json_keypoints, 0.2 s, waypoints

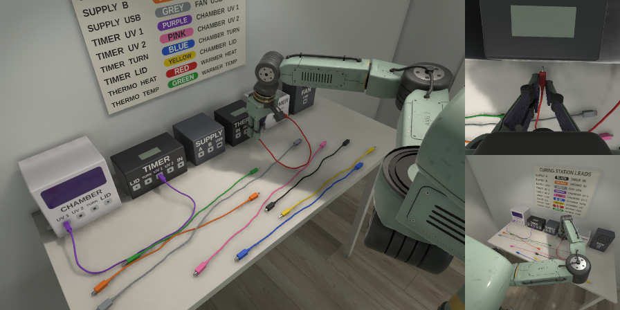R 766 -179 56, 21 0 -98, 2 -100 0, 11. Base. Camera 156 394 647, 61 -48 -63, -63 -77 -3
{"arm": {"points": [740.9, -179.6, 173.0, 765.6, -164.1, 55.5, 766.1, -194.8, 55.6]}, "base": [0.0, 0.0, 0.000]}

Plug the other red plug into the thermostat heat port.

{"arm": {"points": [763.9, -178.1, 172.0, 788.7, -168.1, 54.6, 789.0, -188.1, 54.7]}, "base": [-0.2, 0.0, 0.000]}
